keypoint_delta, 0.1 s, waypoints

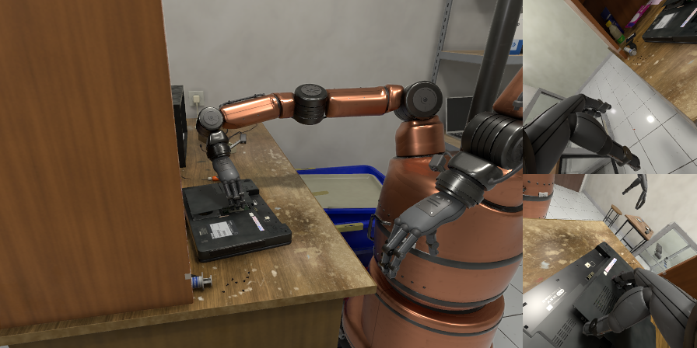R -68 427 811, 13 99 8, 34 3 -94, 71, tips 13 -2 104, 17 82 105, 3 80 105, -10 81 102. L 236 338 439, 0 100 0, 94 -1 33, 81, tips 13 11 103, 18 -85 106, 3 -90 105, -11 -90 102. Camera 483, 0 40 92, 100 0 0

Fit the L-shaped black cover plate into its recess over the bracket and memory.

R501508499504500487494499514t500510500i501494501m500499500r499497500 L499500499501499503501500503t500500500i500496499m500500500
